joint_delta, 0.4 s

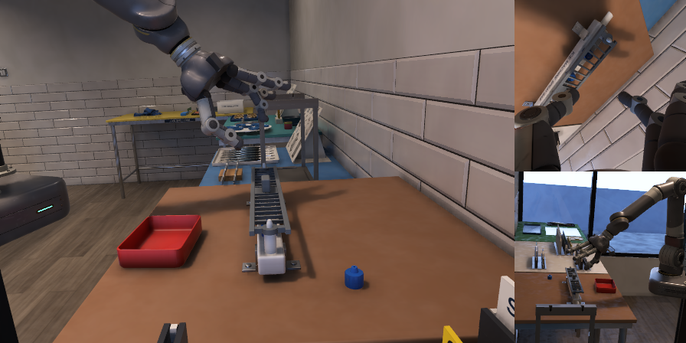R joints -55 0 -13 124 -36 27 -1, 503 327 195, 56 24 -79, 35 80 49, 65, tips 0 -47 176, 30 120 161, 0 41 178, -30 120 161. Torso joints 706. Camera 799 -387 296, -36 90 -25, 93 35 -5

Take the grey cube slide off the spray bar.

R524467446539657465067496t500504499i500504497m500500500r500504497
